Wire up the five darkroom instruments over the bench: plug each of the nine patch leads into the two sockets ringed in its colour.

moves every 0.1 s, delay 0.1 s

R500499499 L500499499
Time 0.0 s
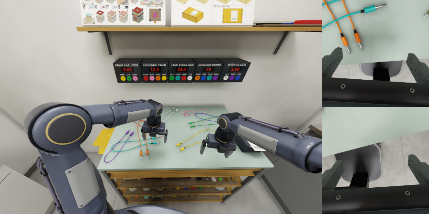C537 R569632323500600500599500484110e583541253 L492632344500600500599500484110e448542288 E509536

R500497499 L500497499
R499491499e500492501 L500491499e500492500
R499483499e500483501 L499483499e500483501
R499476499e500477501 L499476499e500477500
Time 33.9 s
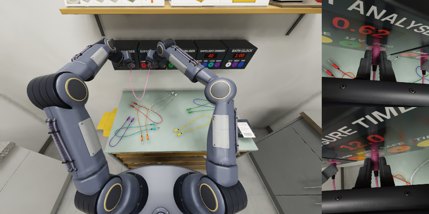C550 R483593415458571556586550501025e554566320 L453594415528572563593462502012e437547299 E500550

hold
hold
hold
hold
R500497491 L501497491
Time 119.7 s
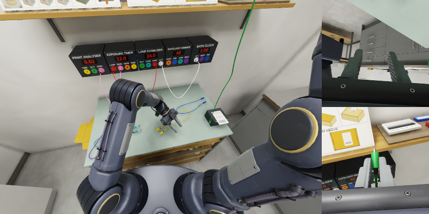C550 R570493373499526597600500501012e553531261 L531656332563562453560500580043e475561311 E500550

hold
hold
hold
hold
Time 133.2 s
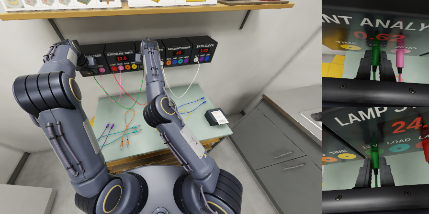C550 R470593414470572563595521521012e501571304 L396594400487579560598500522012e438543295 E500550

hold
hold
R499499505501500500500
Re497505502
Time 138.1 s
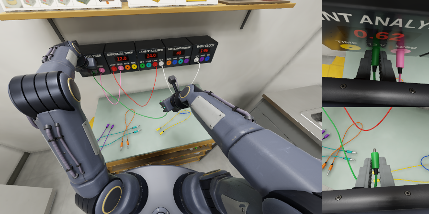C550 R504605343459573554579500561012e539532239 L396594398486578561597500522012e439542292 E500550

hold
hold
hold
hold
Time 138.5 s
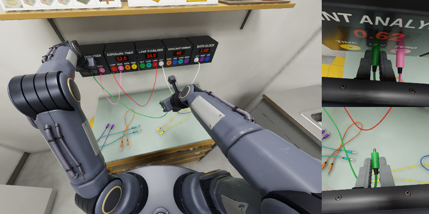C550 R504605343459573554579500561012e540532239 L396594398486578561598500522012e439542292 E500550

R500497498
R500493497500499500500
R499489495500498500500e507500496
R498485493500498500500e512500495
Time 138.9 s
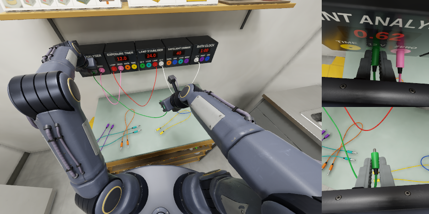C550 R503604342458573554579500561012e540532238 L396594398486578561598500522012e439542292 E500550

R497481492500498500500e515500493
R498478491499498500500e518499493
R499476491499498500500e524499495
R501476491499498499500e528499498
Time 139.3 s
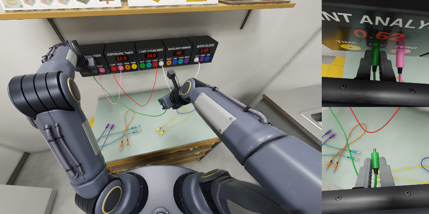C550 R502595339457574552577500564012e548532235 L396594398486578561598500522012e439542292 E500550

R503477492e533500501
R505479494e536500506
R505483497499500500500e539501512
R505487500e540502519
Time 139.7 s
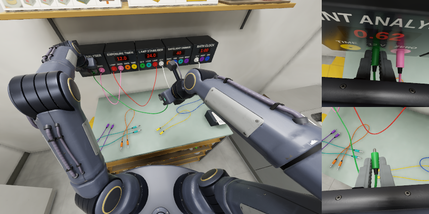C550 R503587337457575551576500565012e563532237 L396594398486578561598500522012e439542292 E500550

R506490501499501499500e541505524
R506493502500502499500e539507527
R505495504500502499500e533507527
R503497505500502500500e522506524
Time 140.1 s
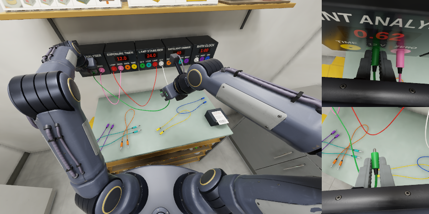C550 R504583338458576550577500564012e578534247 L396594398486578561597500522012e439542292 E500550

R503498506500503500500
R502499508500504499500e510504520
R502501512499505499500e508504524
R499505515499505499500e505504529
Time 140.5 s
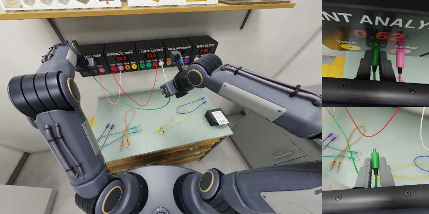C550 R505582342461576552580500560012e583536256 L396594398486578561597500522012e439542292 E500550

R497508519499507500500e502504533
R493510522500508500500e498504537
R490511523500509499500e492505538
R486513523499509499500e487506539
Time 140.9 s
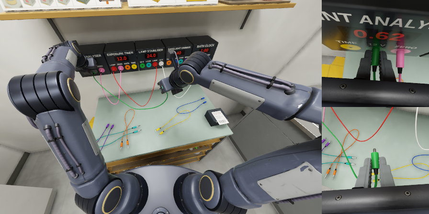C550 R503586351467577554586500552012e582538270 L396594398486578561597500522012e439542292 E500550

R483513522499508500500
R482512519500508500500
R483511515500507500500
R484509512500506500500
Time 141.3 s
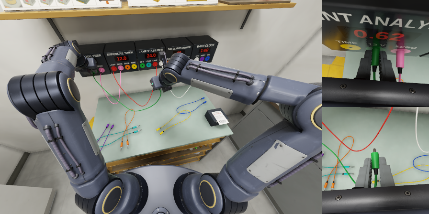C550 R495592360475578557591500541012e575540284 L396594398486578561597500522012e439542291 E500550

R487506509500504500500
R490504506500503500500
R493502503500502500500
R497501501
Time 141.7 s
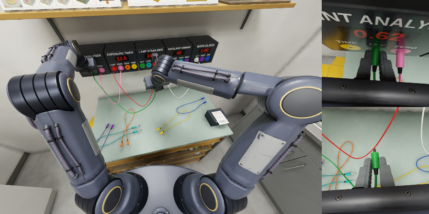C550 R490595364478579558594500535012e570542290 L396594398486578561597500522012e439542291 E500550

hold
hold
R496498509498502502500
R490497521497503504500
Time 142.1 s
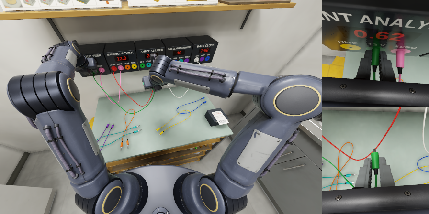C550 R489595364479579558594500535012e568542291 L396594398486578561598500522012e439542292 E500550

R485497532496504506500
R482496537495505507500
R481496539495505508500
R481496539496505508500e475524533
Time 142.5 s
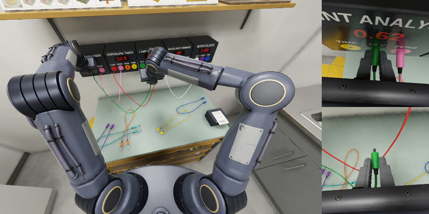C550 R482594378476581553595510528012e560549304 L396594398486578561597500522012e439542291 E500550

R484496534497505507500
R488496527497504506500
R494497515
hold
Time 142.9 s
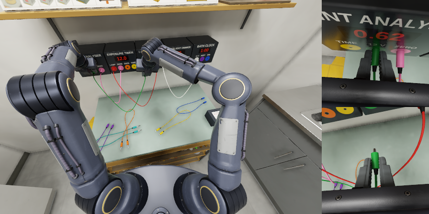C550 R475593392471582550596521521012e552556312 L396594398486578561598500522012e439542291 E500550

hold
hold
hold
R501499499
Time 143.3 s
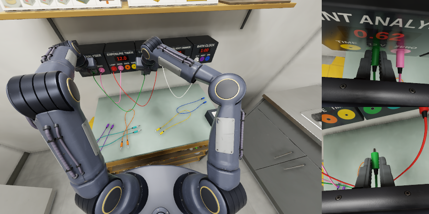C550 R475593392471581551595521521012e552556312 L396594398486578561598500522012e439542291 E500550

R500499502502500501500
R499500510505501501500
R498500518508502502500
R496500523510502503500
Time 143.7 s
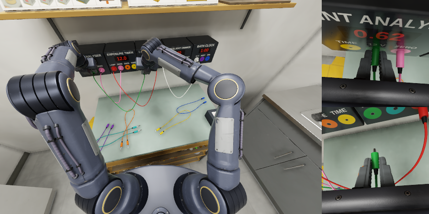C550 R474593396471578556595521521012e551557313 L396594398486578561598500522012e439542291 E500550

R496500524510502502500
R498500518
R499499511
R500499508
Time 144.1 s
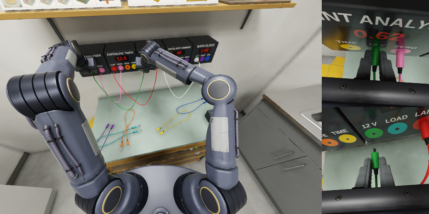C550 R473593405470572563595521521012e548560315 L396594398486578561598500522012e439542291 E500550

R499499507
R499498508
R499499509
R499499510
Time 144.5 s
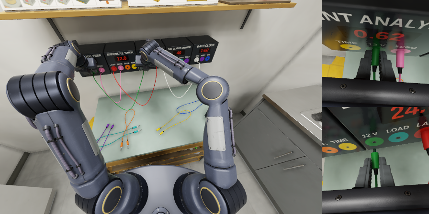C550 R472593409470572563595520522012e544562317 L396594398486578561598500522012e439542291 E500550

R499499510
R499499510
R499499510
R498499512
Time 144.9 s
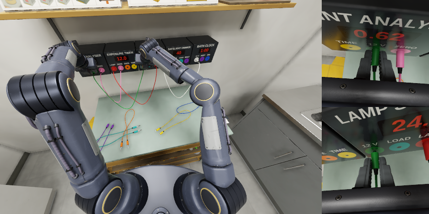C550 R471593413471573562596520521012e539566319 L396594398486578561597500522012e439542292 E500550

R498499512
hold
R499499509503501502500
hold
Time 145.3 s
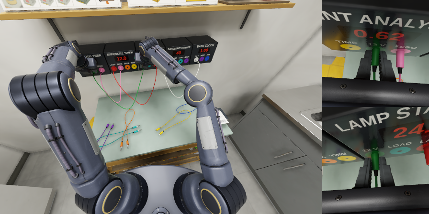C550 R470593415471574561596520521012e536568321 L396594399485577562597500522012e439542293 E500550

hold
R500499503
R501499498
R501499497
R501499497
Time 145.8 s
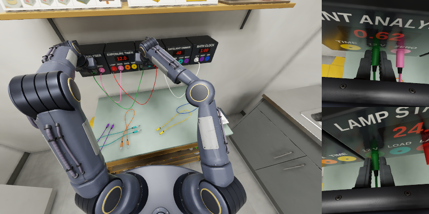C550 R471593414470572562596521521012e539566319 L396594398486578561598500522012e439542292 E500550

hold
hold
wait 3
R501499497500500500518 L502499498500501500518
hold
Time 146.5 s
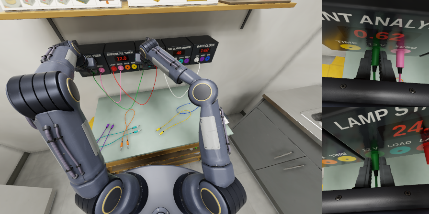C550 R471593414470572563595521521012e539566319 L396594398486578561598500522012e439542291 E500550

hold
hold
hold
hold
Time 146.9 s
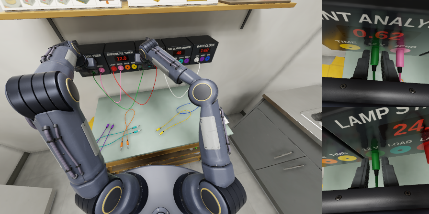C550 R470593413470572563596521521030e539566319 L397594398486578561598500521030e439542291 E500550

R503497492 L502497491
R506494479e519486493 L505493478
R510490463e529477485 L507489463
R513489451499500500500e532471477 L509488452
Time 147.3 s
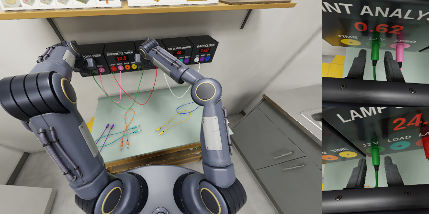C550 R472592408471572563596521521030e547560315 L398593392486578561598500521030e439538282 E500550

R514494446496503499503e527472474 L503494448500501500500
R516504445491506497500 L493503448500502500500
R517515449487508496505 L483513454500503500500
R517521455484509497500 L478519460500504500500
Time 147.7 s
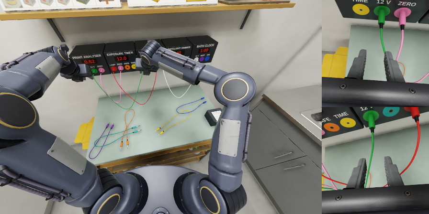C550 R477591387476577559597520514035e555550305 L397592372488577562598500519030e430533261 E500550

R516524459483510497503 L476522465500504500503
R516526463483511497500 L476523469500504500500
R513526465483511498500 L478524471501504500500
R510526467483511499500 L480527473501504501500
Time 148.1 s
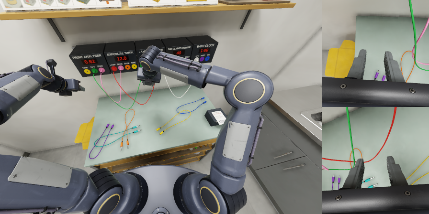C550 R484602371487590542598517495038e558548302 L387601358491577563599500514032e423535252 E500550

R506524468484511500504 L485529475501504501500
R502524469484511501500e500505507 L491531478500505500500
R498524470484511502500 L496534479500505500500
R495525471484511503500 L500536481501505500500
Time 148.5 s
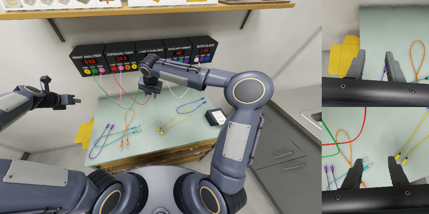C550 R486612358491597522596514476042e557549305 L381614349496576565600500507033e424535253 E500550

R491524471484511503500 L504539482501505500500
R487523472485511504500 L508541484501505501500
R484523473485510505500 L513544485501505501500
R481522474485511506500 L517545486501505500500
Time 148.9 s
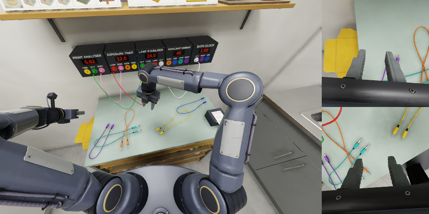C550 R481623346488599501590511458042e555552308 L383632342500575566600500500033e424536263 E500550

R478522475485511506500 L519546488501505500500e495510537
R476522475486511507500 L520546490501505500500e493514541
R475521476487511508500 L519543493501505501500e491517541
R475520476487511508500 L517539494501505501500
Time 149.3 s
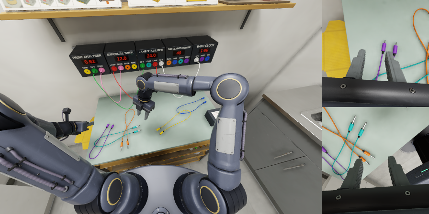C550 R471632336478596483581508442042e553557313 L390651337505575566600500493033e421541278 E500550

R474521476487512509500 L516536496501505500500
R473520477488512509500e498518515 L513532499501504500500
R472519479488512510500 L511526503501504500500
R472518479488511511500 L508521506500504500500
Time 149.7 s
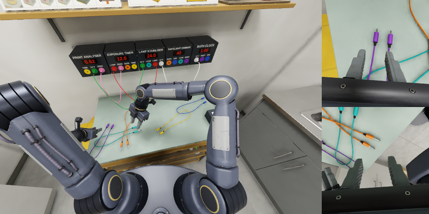C550 R460641326463588471569505428042e551564319 L396666336509574567599500487033e417550293 E500550

R472517480489511511500 L504515510500503500500
R470515481490512511500 L501509513501502500500
R469515482491512511500 L499504516501502500500
R469516482491512512500 L497502518500502500500
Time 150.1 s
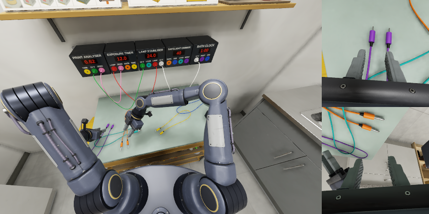C550 R447648318445576466555502417042e549572324 L397673341512573567599500483033e415556299 E500550

R472514483492511512500 L497501518500502500500
R476512486493510510500 L498501515
R483507490496507507500 L499500510501501500500
R493503495498504504500 L500499504
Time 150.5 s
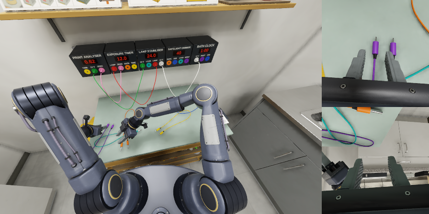C550 R436654312430563467542500409042e546581328 L396674348513573567598500481033e416558301 E500550

hold
hold
hold
R501499499
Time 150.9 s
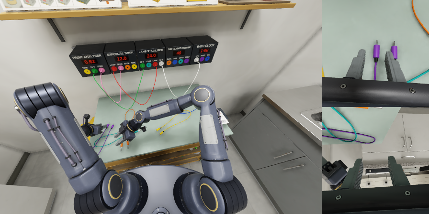C550 R435655312428561468540500408042e546582329 L396674349514573567598500480033e416558302 E500550

hold
R500499499 L502499498
hold
L502498499
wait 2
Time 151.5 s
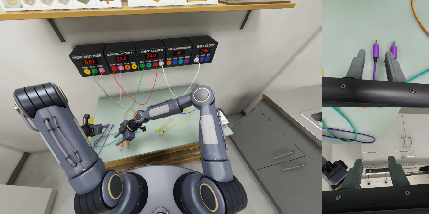C550 R434655312428561468540500408042e546582329 L396673349514573567598500480033e416557301 E500550

L503507504500500501497
L504515508500499501500
L505519510
L504517509500499500500
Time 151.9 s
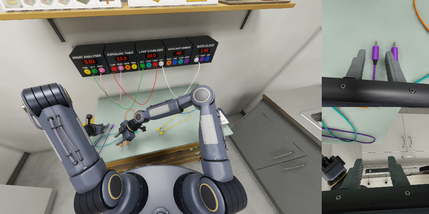C550 R434655312428561468540500408042e546582329 L397678352513573567598500481030e416562306 E500550

L503514506
L502509503
L501504500
hold
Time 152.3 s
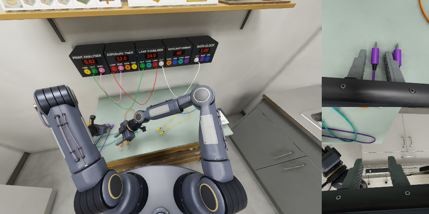C550 R434655312428561468540500408042e546582329 L398683354512573567598500482030e415566309 E500550

L501499499500500500497
L501499500500500500470
hold
L501499499
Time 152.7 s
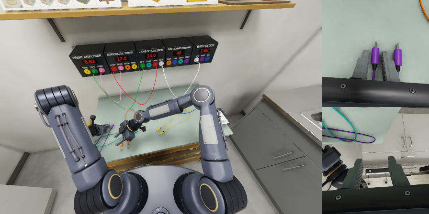C550 R434655312428561468540500408042e546582329 L398683354512573567598500482013e415566309 E500550

hold
L501496499
L501484499
L501469497
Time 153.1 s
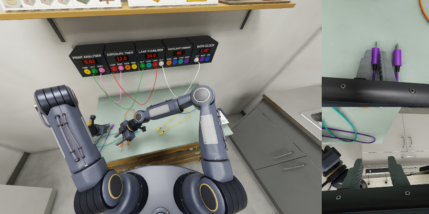C550 R434655312428561468540500408042e546582329 L398681354512573567598500482012e416564308 E500550

R501499499 L502455494
L503447492
L504445492501499500500
L503444492501498500500
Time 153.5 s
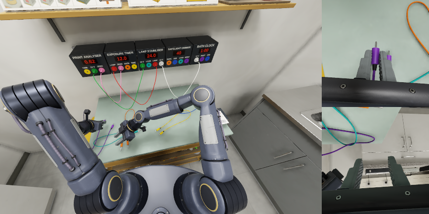C550 R434655312428561468540500408042e546582329 L398661351512573567598500482012e420548292 E500550

L503444492500498500500
L503443492500498500500
L503445492500498500500
L503447493500498500500
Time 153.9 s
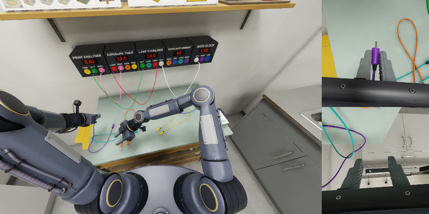C550 R434655312428561468540500408042e546582329 L399638348510573568599501485012e424536267 E500550

L503452494500498500500
L502455494501498499500
L502457494501498499500
L502452494500497500500
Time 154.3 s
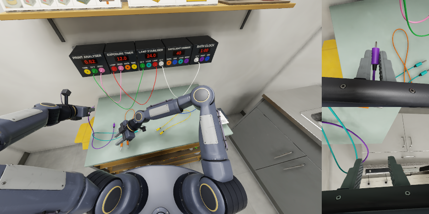C550 R434655312428561468540500408042e546582329 L400619347509572569599500488012e421536243 E500550

L502447493500497501500
L501443494500497501500
L501444497500497500500
L500445501500497499500
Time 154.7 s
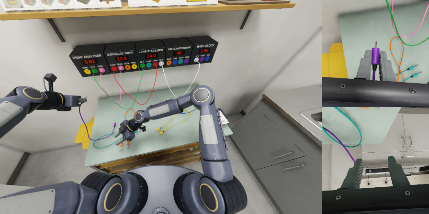C550 R434655312428561468540500408042e546582329 L400596345505572569600501492012e420539231 E500550

L499448505501497500500
L498449509501497500500
L498452510501497500500
L499457509
